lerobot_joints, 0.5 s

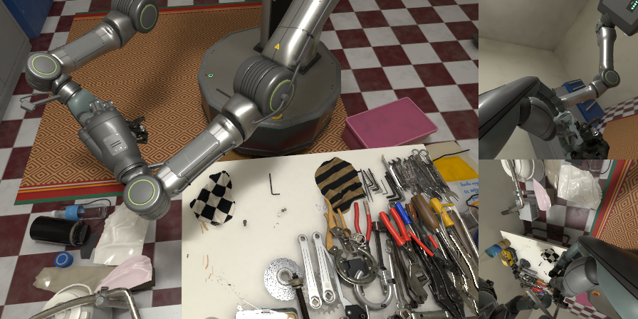R joints 37 3 64 59 -96 90, 653 6 212, -25 97 0, 9 2 -100, 2, tips 17 44 148, 25 64 149, 4 63 149, -15 61 144, -33 62 130. L joints 48 6 38 104 -98 -94, 658 -3 285, -24 -81 -53, 11 52 -85, 15, tips 18 -38 148, 28 -70 148, 7 -72 149, -12 -49 69, -26 -48 63. Torso joints 392. Camera 807 519 830, -40 -34 -85, -64 77 -1
{"right_j1.pos": 36.5, "right_j2.pos": 3.0, "right_j3.pos": 64.0, "right_j4.pos": 58.9, "right_j5.pos": -96.4, "right_j6.pos": 89.9, "right_grip.pos": 1, "right_thumb_x.pos": 17.2, "right_thumb_y.pos": 44.1, "right_thumb_z.pos": 147.7, "right_index_x.pos": 24.7, "right_index_y.pos": 64.2, "right_index_z.pos": 149.0, "right_middle_x.pos": 4.2, "right_middle_y.pos": 62.8, "right_middle_z.pos": 148.8, "right_ring_x.pos": -15.3, "right_ring_y.pos": 60.6, "right_ring_z.pos": 144.4, "right_little_x.pos": -32.8, "right_little_y.pos": 61.7, "right_little_z.pos": 130.0, "left_j1.pos": 47.7, "left_j2.pos": 6.3, "left_j3.pos": 38.0, "left_j4.pos": 104.1, "left_j5.pos": -98.2, "left_j6.pos": -93.5, "left_grip.pos": 13, "left_thumb_x.pos": 18.2, "left_thumb_y.pos": -37.9, "left_thumb_z.pos": 148.0, "left_index_x.pos": 27.6, "left_index_y.pos": -70.4, "left_index_z.pos": 148.0, "left_middle_x.pos": 7.4, "left_middle_y.pos": -71.6, "left_middle_z.pos": 148.8, "left_ring_x.pos": -11.8, "left_ring_y.pos": -49.0, "left_ring_z.pos": 69.0, "left_little_x.pos": -25.7, "left_little_y.pos": -47.6, "left_little_z.pos": 62.8, "t1.pos": 391.9}

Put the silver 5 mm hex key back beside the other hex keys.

{"right_j1.pos": 36.8, "right_j2.pos": 3.1, "right_j3.pos": 63.4, "right_j4.pos": 59.1, "right_j5.pos": -96.2, "right_j6.pos": 89.7, "right_grip.pos": 0, "right_thumb_x.pos": 17.4, "right_thumb_y.pos": 78.7, "right_thumb_z.pos": 131.5, "right_index_x.pos": 23.4, "right_index_y.pos": 41.3, "right_index_z.pos": 138.2, "right_middle_x.pos": 4.9, "right_middle_y.pos": 55.0, "right_middle_z.pos": 144.9, "right_ring_x.pos": -14.3, "right_ring_y.pos": 55.7, "right_ring_z.pos": 142.1, "right_little_x.pos": -32.8, "right_little_y.pos": 61.6, "right_little_z.pos": 130.0, "left_j1.pos": 47.5, "left_j2.pos": 7.6, "left_j3.pos": 42.6, "left_j4.pos": 102.2, "left_j5.pos": -98.1, "left_j6.pos": -90.7, "left_grip.pos": 14, "left_thumb_x.pos": 18.2, "left_thumb_y.pos": -38.9, "left_thumb_z.pos": 148.0, "left_index_x.pos": 27.7, "left_index_y.pos": -71.9, "left_index_z.pos": 148.6, "left_middle_x.pos": 7.4, "left_middle_y.pos": -72.1, "left_middle_z.pos": 148.9, "left_ring_x.pos": -11.8, "left_ring_y.pos": -47.9, "left_ring_z.pos": 75.6, "left_little_x.pos": -24.9, "left_little_y.pos": -46.4, "left_little_z.pos": 69.9, "t1.pos": 392.0}
